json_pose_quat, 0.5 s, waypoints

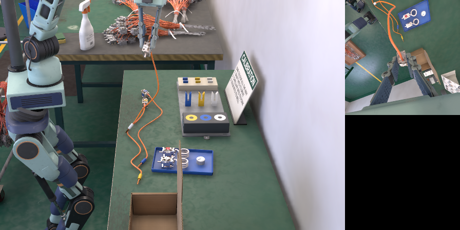R 384 -377 1286, -12 -21 -97, 90 -43 -1, 22. Base. Camera 90 -1841 1887, 22 83 -51, 97 -24 2
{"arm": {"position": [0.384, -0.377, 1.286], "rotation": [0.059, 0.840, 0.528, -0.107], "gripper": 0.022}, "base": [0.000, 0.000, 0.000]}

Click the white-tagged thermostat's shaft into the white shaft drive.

{"arm": {"position": [0.422, -0.241, 1.277], "rotation": [0.028, 0.959, 0.257, -0.115], "gripper": 0.000}}
